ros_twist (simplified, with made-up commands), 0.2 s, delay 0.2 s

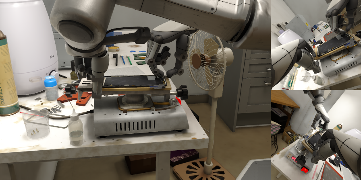R 631 192 108, 17 4 -98, 96 20 17, 2, tips 17 34 122, 19 58 124, 7 47 80, -11 43 71. L 782 248 105, 2 -21 -98, -9 97 -21, 9, tips 17 -35 122, 17 -74 127, 7 -47 80, -11 -44 71. Camera 756 805 325, -9 -92 -38, -99 10 -2

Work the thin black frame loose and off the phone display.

right_twist: {linear: {x: 0.002, y: -0.002, z: -0.002}, angular: {x: 0.00, y: 0.00, z: 0.00}}
right_gripper: {position: 0.000}
right_thumb: {thumb_x: 0.007, thumb_y: 0.040, thumb_z: -0.022}
right_index: {index_x: 0.007, index_y: -0.037, index_z: -0.030}
right_middle: {middle_x: 0.000, middle_y: 0.000, middle_z: -0.007}
right_ring: {ring_x: 0.000, ring_y: 0.002, ring_z: -0.009}
left_twist: {linear: {x: 0.002, y: -0.003, z: 0.000}, angular: {x: 0.00, y: 0.00, z: 0.00}}
left_gripper: {position: 0.006}
left_thumb: {thumb_x: 0.000, thumb_y: 0.000, thumb_z: 0.000}
left_index: {index_x: 0.004, index_y: 0.013, index_z: -0.004}
left_middle: {middle_x: 0.000, middle_y: 0.000, middle_z: 0.000}
left_ring: {ring_x: 0.000, ring_y: 0.000, ring_z: 0.000}
